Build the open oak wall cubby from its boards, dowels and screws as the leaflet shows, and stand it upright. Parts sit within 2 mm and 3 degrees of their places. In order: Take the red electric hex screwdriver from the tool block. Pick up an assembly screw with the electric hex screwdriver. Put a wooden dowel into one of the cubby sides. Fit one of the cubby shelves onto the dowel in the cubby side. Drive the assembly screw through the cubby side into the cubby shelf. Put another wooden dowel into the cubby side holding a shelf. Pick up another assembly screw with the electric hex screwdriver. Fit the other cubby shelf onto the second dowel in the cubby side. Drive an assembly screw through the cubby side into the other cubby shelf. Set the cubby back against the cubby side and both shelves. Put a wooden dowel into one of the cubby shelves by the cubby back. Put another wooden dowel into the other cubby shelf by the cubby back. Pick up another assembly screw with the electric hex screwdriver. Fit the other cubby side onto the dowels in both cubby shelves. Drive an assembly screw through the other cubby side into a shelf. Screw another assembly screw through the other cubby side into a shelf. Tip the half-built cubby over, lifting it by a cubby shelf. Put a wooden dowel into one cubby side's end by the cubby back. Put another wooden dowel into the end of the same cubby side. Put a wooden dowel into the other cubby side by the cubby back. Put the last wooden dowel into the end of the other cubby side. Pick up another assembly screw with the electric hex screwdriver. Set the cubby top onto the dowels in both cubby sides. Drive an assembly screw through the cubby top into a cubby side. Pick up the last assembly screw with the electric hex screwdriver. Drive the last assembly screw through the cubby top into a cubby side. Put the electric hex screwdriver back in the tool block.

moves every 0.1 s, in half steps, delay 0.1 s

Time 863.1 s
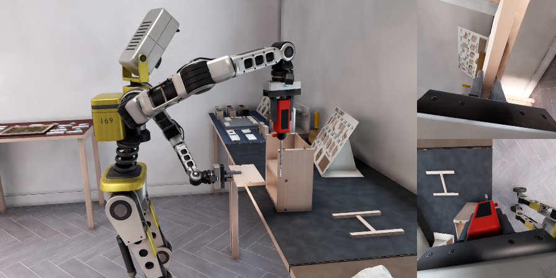C515 R553568543500600500405500469042e488528515 L529660669599500511500600500015e443613709

hold
hold
L498482499
L493462496
L469450481500498497500e491486519
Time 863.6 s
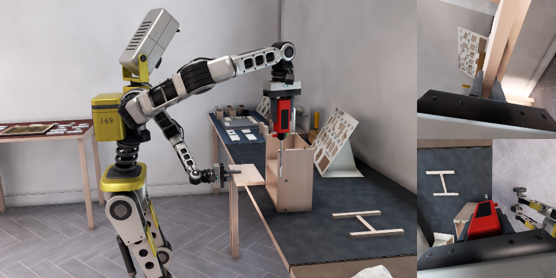C515 R553569544500600500405500469042e488528515 L528658669599501511499600500016e443613709

L443450462500496497500
L440448441
L449444424500496497500
L462442415
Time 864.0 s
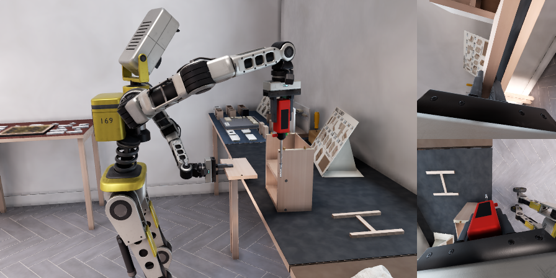C515 R553568544500600500405500469042e488528515 L517647659599501513499600500016e440612712

L475438413500498497500
L484432415500498497500e523528449
L491428416501498498500e530524444
L497422421501498498500e531522440
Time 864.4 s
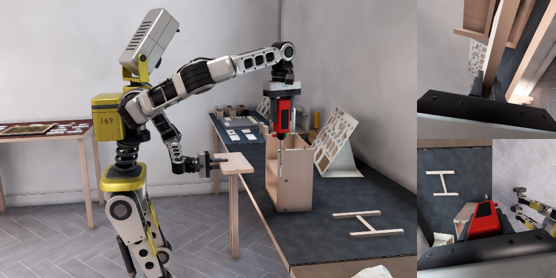C515 R553568544500600500405500469042e488528515 L512634640599501516499600500016e442618702

L502418428e534520437
L505414433e538514435
L508408438500498497500e540506432
L510404445e542500430
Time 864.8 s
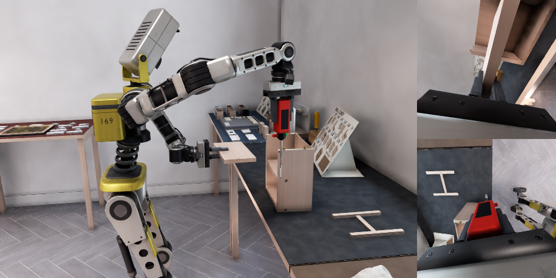C515 R553568543500600500405500469042e488528515 L513615624599501517498600501016e449623688

L511402451e539496430
L512402458500500497500e522502429
L512408468e516500429
L508428478e509498444
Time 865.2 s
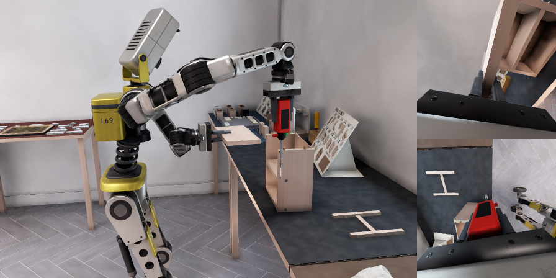C515 R553568543500600500405500469042e488528515 L515594614598501518499600500016e456623672

L506450487e500500457
L502474494e495502475
Le497500492
hold
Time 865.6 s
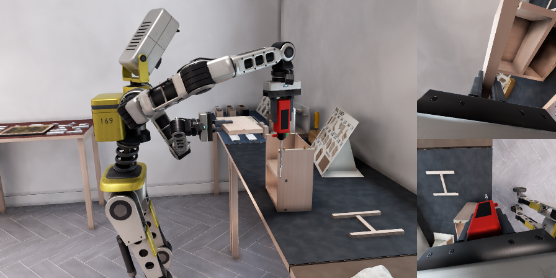C515 R553569543500600500405500469042e488528515 L516585612598501518499600500016e457623662

L500498500
B501500501
B510500507
B524500517
L504502501500498500500 B537501525
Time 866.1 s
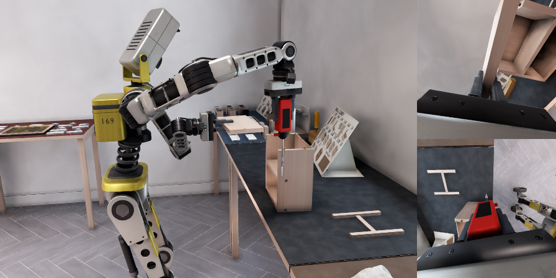C515 R556568546501600501406501467042e490528516 L518585613598500520500600501016e458623663

R507502504 L506502502 B540501528
B533501523
B518500512
B510500496
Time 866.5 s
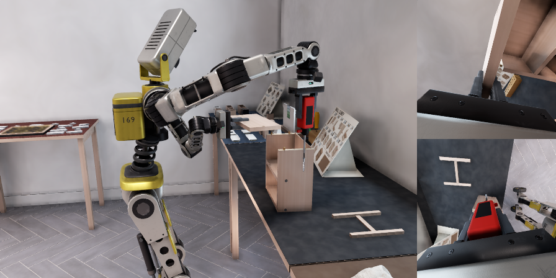C515 R577569560500600500408500460042e513528524 L535586624596501528499600500016e469623668

R491494495 B517500479
R498498496 B532499463
B546498452
R505502497 L507500498 B552498447
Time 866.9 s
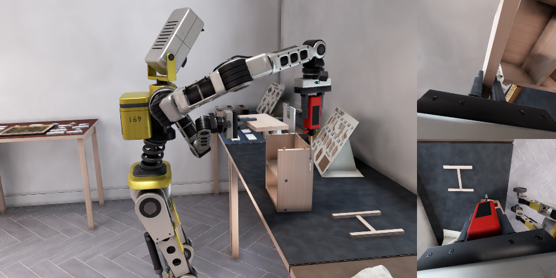C515 R582568550501600500405501468042e517528521 L544585617598501520499600500016e481623667

B549498449
B540498458
R496496502 B526499472
hold
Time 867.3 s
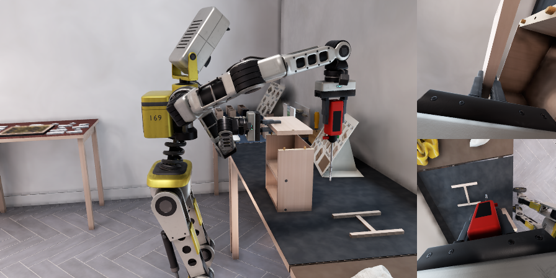C515 R592569531500600501402500482042e523529512 L565585603600501506499600501016e510623662

R495494506 L493496505500500497500
hold
hold
hold
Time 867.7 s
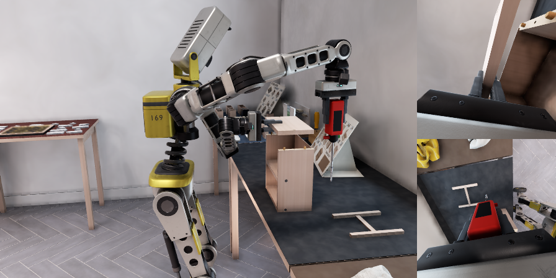C515 R592568530501600500402501482042e524528511 L565585603600500505500600500016e513623661

hold
hold
L500518500
L501536498
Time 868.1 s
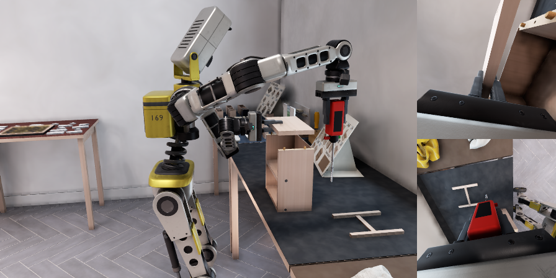C515 R592568530500600500402500482042e524528511 L565586603600500505500600500016e513623661

L502542501
L502540501
L500524500500502497500
hold
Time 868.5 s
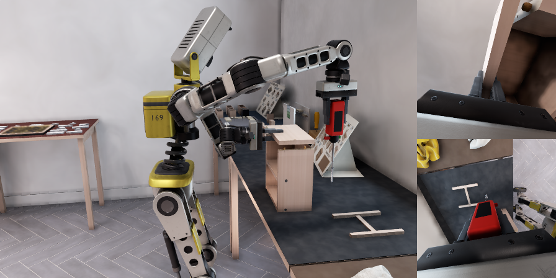C515 R592568530500600500402500482042e524528511 L566595603600500505500600501016e510625665

hold
hold
hold
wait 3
L497504500
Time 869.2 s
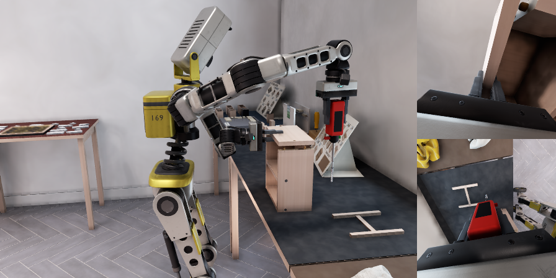C515 R592569530500600500402500482042e524528511 L566595603600500504500600500016e510625666

L497512500498498499500
L498518499
L498516499
L499510502500500500500
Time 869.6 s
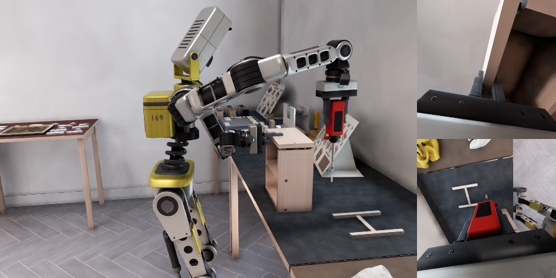C515 R592568530500600500402500482042e524528511 L565598602600499505501600500016e509626666

hold
hold
hold
L499518502499500504500
L499530502499500507500
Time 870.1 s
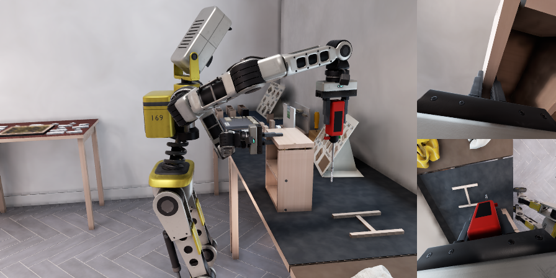C515 R592569530500600500402501482042e524528511 L565598602600499505501600500016e509626667

L499540502501500508500
L499548502501500511500
L499548502
hold
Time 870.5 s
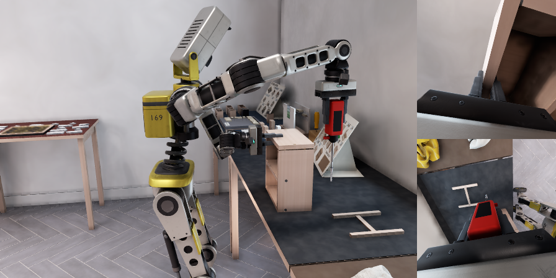C515 R591568530501600500402501482042e524528511 L565599602600499505501600500016e508626667

hold
L499534502501500508500
L499522502500500506500e500500503
L499510502e504498501
L499502502500500503514
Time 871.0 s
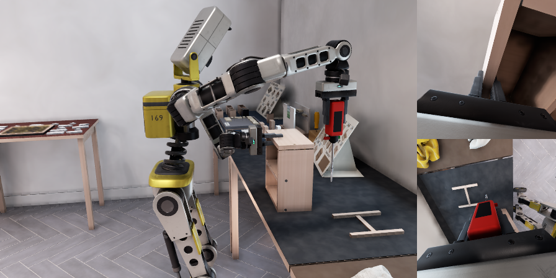C515 R592569530500600500402501482042e524529511 L565599602600499505501600500016e509626667

L499498502
hold
hold
hold
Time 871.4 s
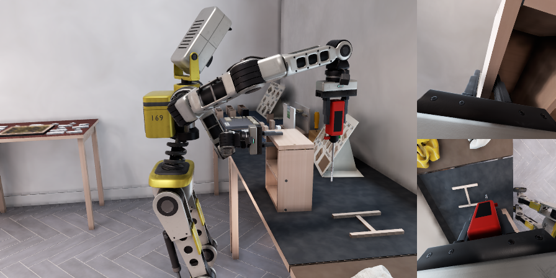C515 R592568530500600500402501482042e524529511 L565598603600500505500600500030e509626667

hold
L500500497
L503500487
L509500474
L516500453
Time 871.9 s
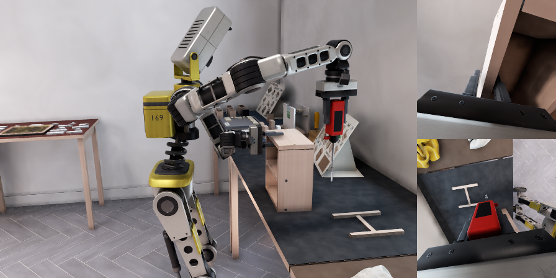C515 R592568530500600500402501482042e524528511 L566598601600500505500600500030e509626665

L521500439
L522500435
L522500437
L517500449
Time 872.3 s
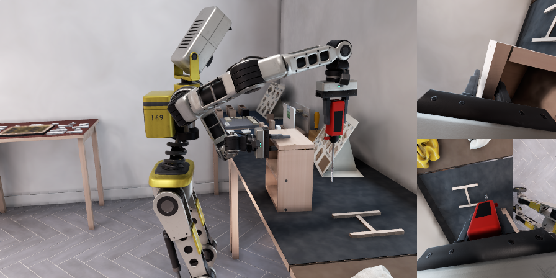C515 R592568530500600500402500482042e524528511 L571598587600500505500600500030e511623654

L512502465500500500470
L504514483500500503500e506494490
L501524496e502500504
L500536497500502506500
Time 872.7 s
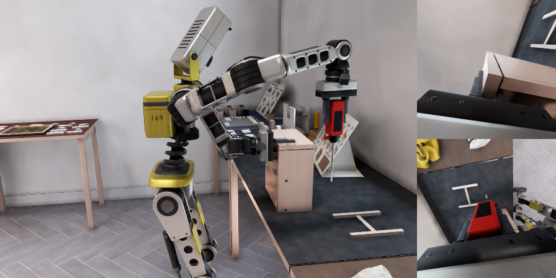C515 R592568530501600500402501482042e524528511 L573599581600500506500600500016e512621647

L500548497501502508500
L500550497
hold
hold
L501552498
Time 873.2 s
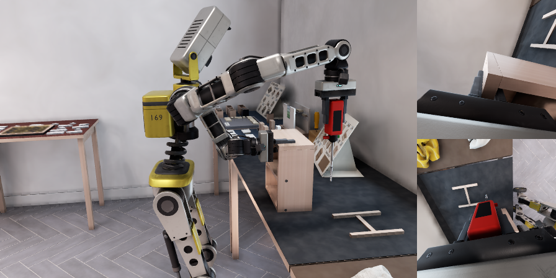C515 R591568531501600500402501482042e524528511 L573599581600500506500600500016e512620647

L501554498
hold
hold
hold
L500556497
L501558498
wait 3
L500544500499502507500
L500530500499502504500
L500514500
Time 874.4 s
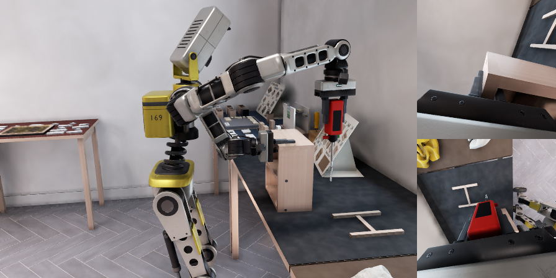C515 R591568531501600500402501482042e524529511 L573599581600500506500600500016e512621647

L498502499499502502514
L498498499
hold
hold
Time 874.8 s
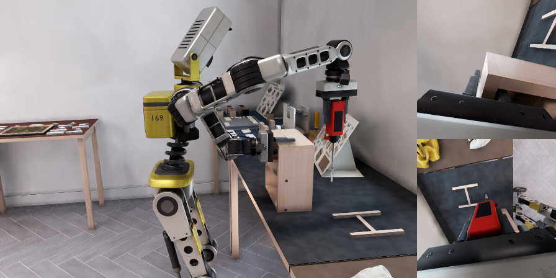C515 R592568530500600500402500482042e524529511 L573599581600500505500600500030e512621647

hold
hold
L499502504
L499500520
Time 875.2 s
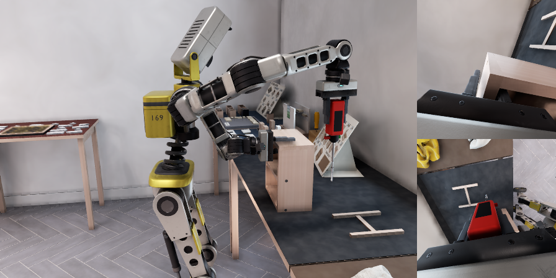C515 R592568530500600500402501482042e524528511 L573599581600501505499600500030e512621647

L499500541
L497500568
L494500590e501516585
L495500601e499512597
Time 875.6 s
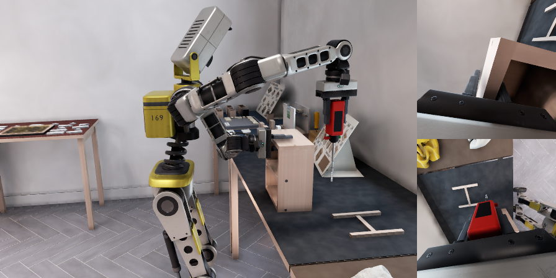C515 R592568530500600500402501482042e524528511 L572599593600501505499600500030e512623655

L496500605e492506601
L496498605
L495498598
L496500575
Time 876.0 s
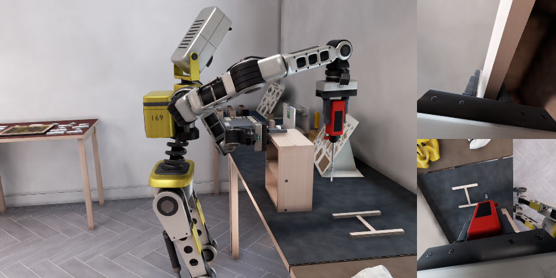C515 R592568530500600500402501482042e524528511 L571598616600501504499600500030e510625677

L497502550500498500470
L499514526
L499526507500500503500
L500536503
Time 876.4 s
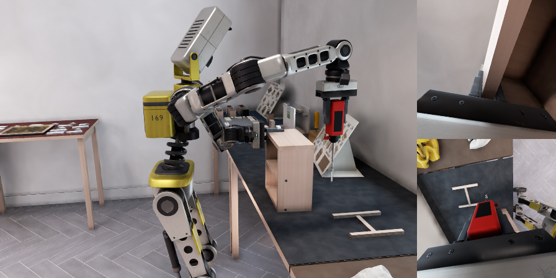C515 R592568530500600501402501482042e524528511 L571599625600500505500600500016e507623689

L500546503499500507500e492502509
L500546503e493502508
L500546503e491502508
hold
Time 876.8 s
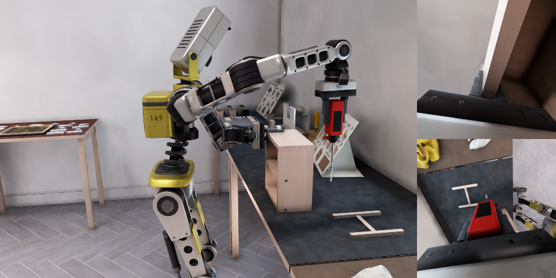C515 R591568530501600501402501482042e524528511 L571599625600500505500600500016e507623690

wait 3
L500536503500500506500
L499526502
L499516502500500503500
L499508502500498500500
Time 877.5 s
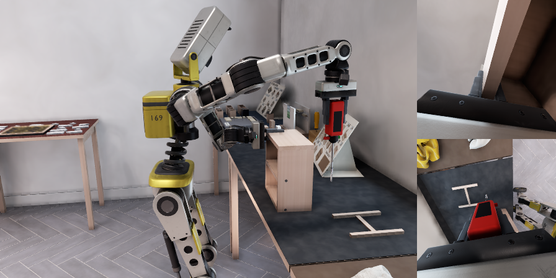C515 R592569530501600501402501482042e524529511 L571599625600500505500600500016e507623690

L497506500
hold
hold
R497492519
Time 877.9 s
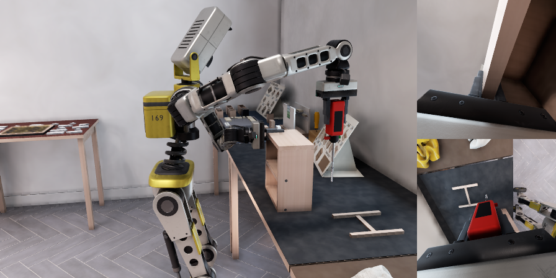C515 R592568530500600500402501482042e524529511 L571599625600500505500600500016e507623690

R493484539
R485468561
R476454577
R466442582
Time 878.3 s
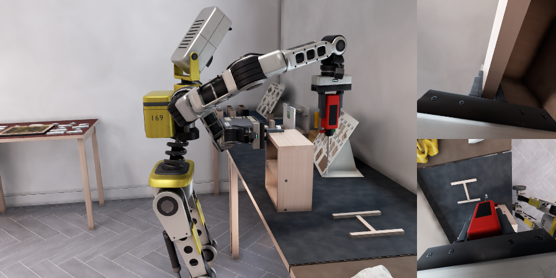C515 R590564540500600500402501482042e524526513 L571599625600500505500600500016e507623690

R461436580
R456434576500502500500
R452436575500504500500
R450444573502506501500
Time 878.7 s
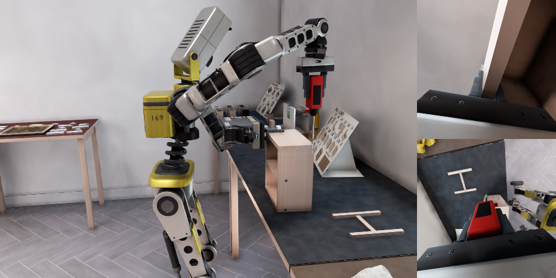C515 R581550558501600500401501483042e524519519 L571599625600500505500600500016e507623690

R451456572502506501500
R463480558500506500500
R478500541500506500500
R490506521
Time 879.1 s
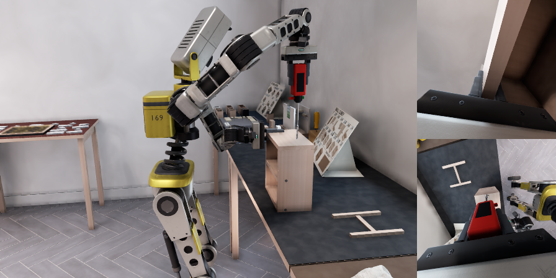C515 R571543572501600500401501488042e522513524 L571599625600500505500600500016e507623690

R498502506e496494502
hold
hold
hold
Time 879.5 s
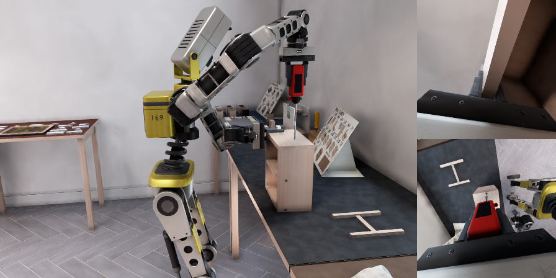C515 R571544573500600500401500489042e522512525 L571599625600500505500600500016e507623690

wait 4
R499508502
R499518502
R498522499
R500520500
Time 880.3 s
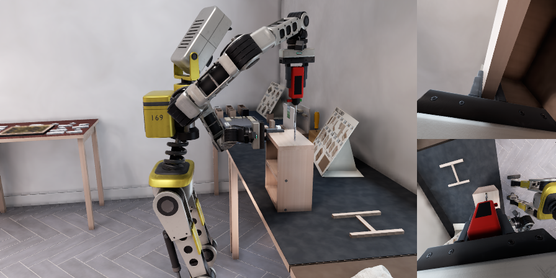C515 R571546573500600500401500489042e522512524 L571599625600500505500600500016e507623690

R500518500
R500514500
hold
R500500500
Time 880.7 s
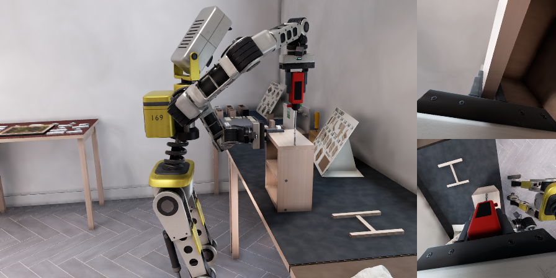C515 R571550573500600500401500489042e522514522 L571599625600500505500600500016e507623690

hold
hold
R499504502
R499510502
R500512500
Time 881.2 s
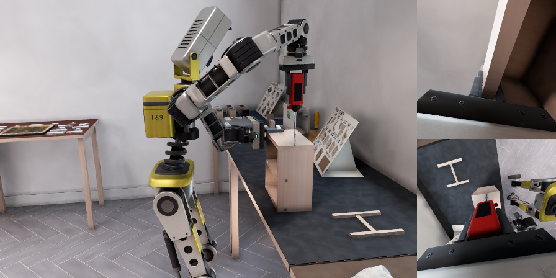C515 R571551573500600500401500489042e522514522 L571599625600500505500600500016e507623690

R500510500
hold
hold
hold
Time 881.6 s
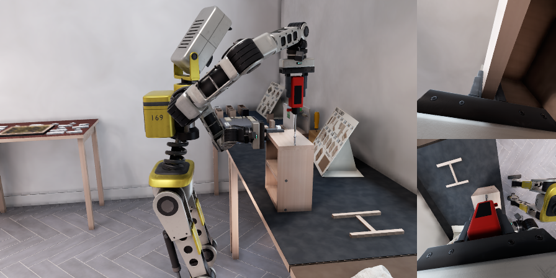C515 R571553573500600500401500489042e523515521 L571599625600500505500600500016e507623690

R500502500
R500508500
R499512502
R500516500
R500520500
R501522498
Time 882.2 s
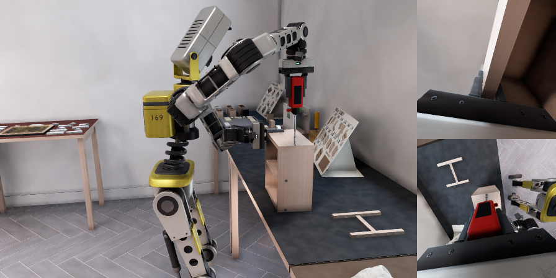C515 R571554573501600501401501489042e522515521 L571599625600500505500600500016e507623690

R501522498
R501522498
R501524498
hold
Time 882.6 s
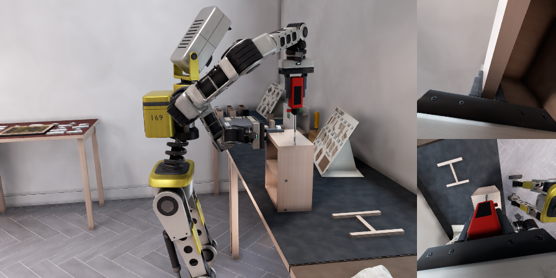C515 R570554573501600501401501488042e523515521 L571599625600500505500600500016e507623690

hold
R503522500
R503522500
R503522500
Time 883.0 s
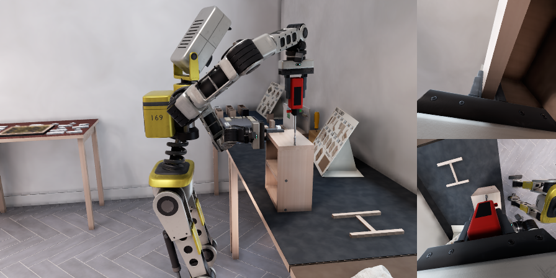C515 R570555573501600500401501488042e523516521 L571599625600500505500600500016e507623690

R503522500
R501522498
R501522498
R503522500
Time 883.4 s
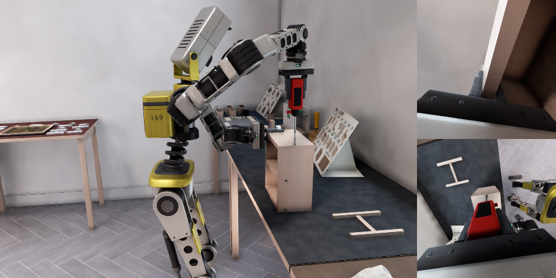C515 R570555573501600500401501487042e523516521 L571599625600500505500600500016e507623690

R503522500
R503522500
R501522498
R501522498
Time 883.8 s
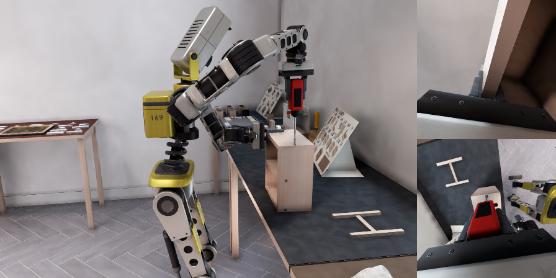C515 R571556573501600500401501487042e523516521 L571599625600500505500600500016e507623690

R503522500
R503522500
hold
R501522498
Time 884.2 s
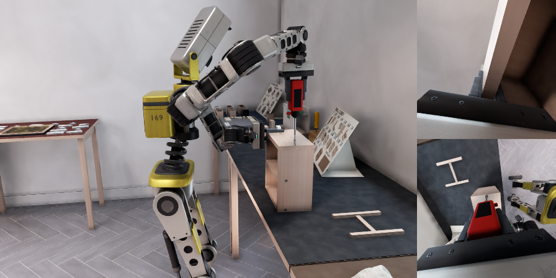C515 R571556573501600500401501487042e523516520 L571599625600500505500600500016e507623690

hold
hold
R503520500
R503522500
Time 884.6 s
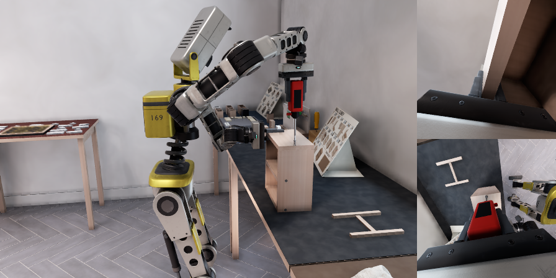C515 R570557573501600500401501487042e523517520 L571599625600500505500600500016e507623690

hold
R501522498
hold
hold
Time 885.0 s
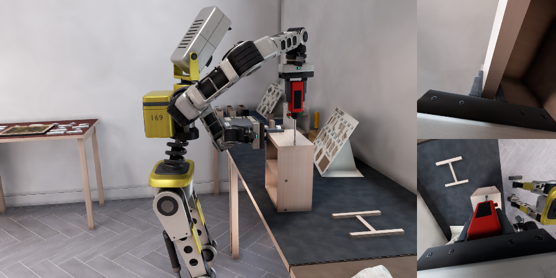C515 R571558573501600500401501486042e523517520 L571599625600500505500600500016e507623690

R503522500
hold
hold
R501522498
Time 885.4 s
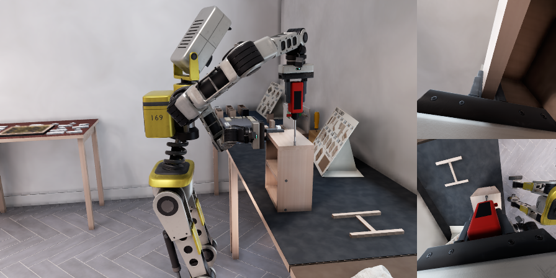C515 R571558573501600500401501486042e523517520 L571599625600500505500600500016e507623690

hold
R503522500
hold
R503522500
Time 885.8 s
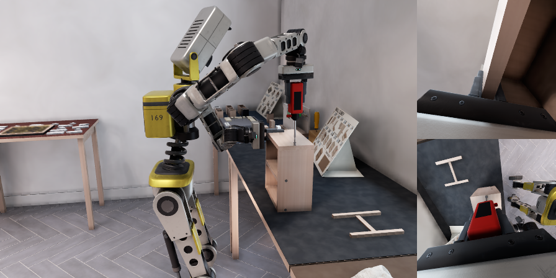C515 R570559573501600500401501486042e523517520 L571599625600500505500600500016e507623690

hold
R501522498
R501522498
R503522500
